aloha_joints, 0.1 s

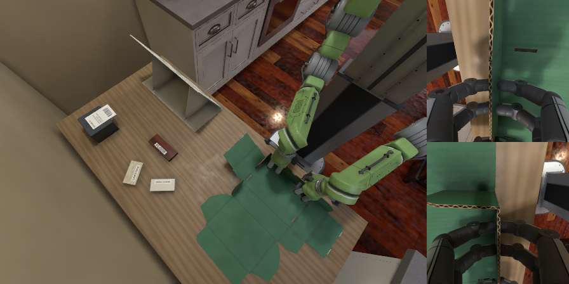R joints -16 -23 43 74 49 -118 -121, 380 -70 838, -8 14 -99, -100 2 8, 0, tips 18 -8 130, 18 6 130, -18 6 130, -18 -9 130. L joints -17 -18 45 65 52 -122 -121, 389 55 836, -16 -14 -98, 99 -3 -15, 3, tips 18 6 129, 18 -13 130, -18 -14 131, -18 5 127. Torso joints 814. Base. Camera 767 -116 1625, -31 -27 -91, -69 73 2
[-0.302, -0.306, 0.778, 1.137, 0.913, -2.126, -2.108, 0.03, 0.018, 0.006, 0.129, 0.018, -0.013, 0.130, -0.018, -0.014, 0.131, -0.018, 0.005, 0.127, -0.283, -0.405, 0.754, 1.295, 0.854, -2.066, -2.116, 0.00, 0.018, -0.008, 0.130, 0.018, 0.006, 0.130, -0.018, 0.006, 0.130, -0.018, -0.009, 0.130, 0.814, 0.000, 0.000, 0.000]

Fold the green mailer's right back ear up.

[-0.278, -0.341, 0.778, 1.182, 0.893, -2.110, -2.143, 0.18, 0.018, 0.019, 0.131, 0.018, -0.024, 0.130, -0.018, -0.025, 0.131, -0.018, 0.019, 0.129, -0.283, -0.402, 0.752, 1.290, 0.856, -2.066, -2.118, 0.00, 0.018, 0.009, 0.117, 0.018, -0.020, 0.109, -0.018, -0.019, 0.109, -0.018, 0.017, 0.110, 0.814, 0.000, 0.000, 0.000]
